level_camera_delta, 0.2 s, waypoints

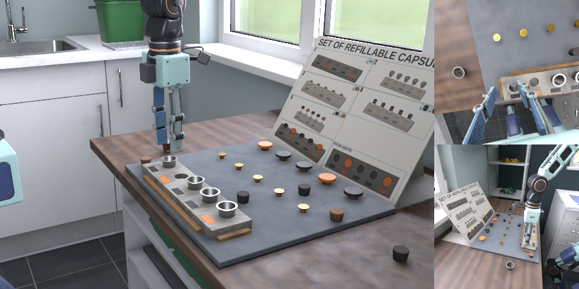R -104 339 980, 0 100 1, 56 1 -83, 53. Camera 424, 0 34 94, 100 0 0

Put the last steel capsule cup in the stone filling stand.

R490490590499499500501
